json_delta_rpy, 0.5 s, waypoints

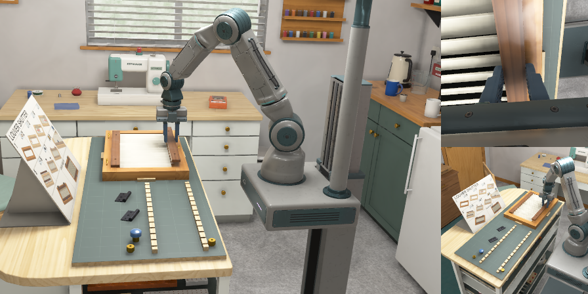R 406 -292 76, -1 0 -100, -100 3 1, 29. Base. Camera 624 1550 708, -21 -92 -33, -98 20 6

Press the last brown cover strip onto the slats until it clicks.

{"arm": {"position": {"x": 0.1, "y": 0.5, "z": -5.2}, "grip": 0.00}}
